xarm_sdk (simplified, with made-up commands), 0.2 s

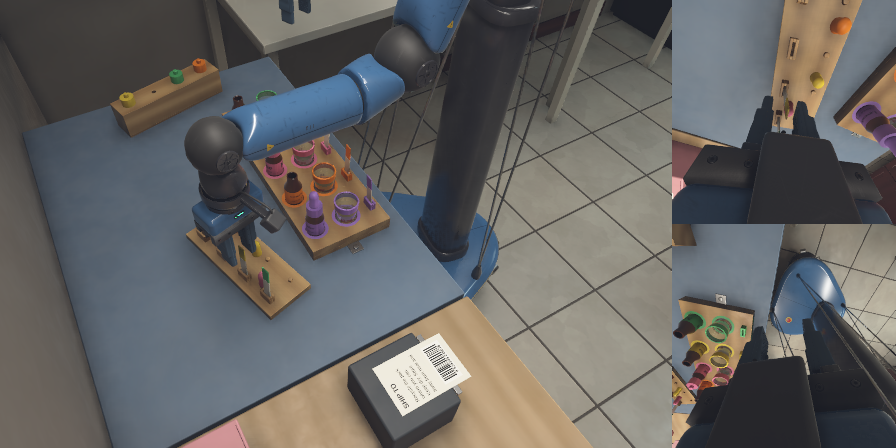R 261 -180 176, 0 0 -100, -84 -54 0, 46. L 523 335 90, 0 0 -100, -91 -42 0, 28. Base. Camera 555 880 792, -22 -60 -77, -94 34 0
right.set_servo_cartesian([260.9, -179.5, 175.9, -180.0, 0.0, -57.2])
right.set_gripper_position(413)
left.set_servo_cartesian([523.3, 335.0, 89.7, 180.0, 0.0, -65.4])
left.set_gripper_position(252)
base.move(0.0, 0.0, 0.0)

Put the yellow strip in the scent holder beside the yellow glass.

right.set_servo_cartesian([260.7, -179.7, 175.9, -180.0, 0.0, -57.2])
left.set_servo_cartesian([523.1, 334.1, 77.4, 180.1, 0.0, -65.4])
base.move(0.1, -0.1, 0.0)
